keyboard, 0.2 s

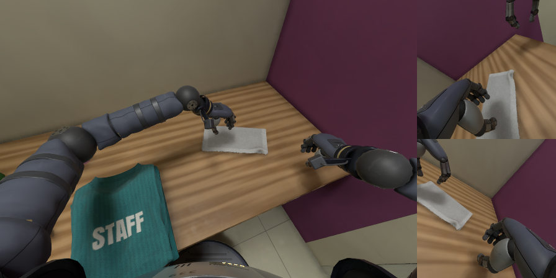R 320 450 285, 2 98 17, 5 -17 98, 30, tips 15 24 124, 21 69 125, 4 70 125, -12 70 122, -27 72 109. L 58 484 435, 10 99 6, -90 11 -43, 42, tips 15 -18 124, 21 -75 125, 4 -75 125, -12 -76 121, -28 -78 110. Base. Head 0 52. Camera 613, 0 78 62, 100 0 0

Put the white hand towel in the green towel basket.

R> x1 L> d15 f13 w9 k1 e6 j1 x1
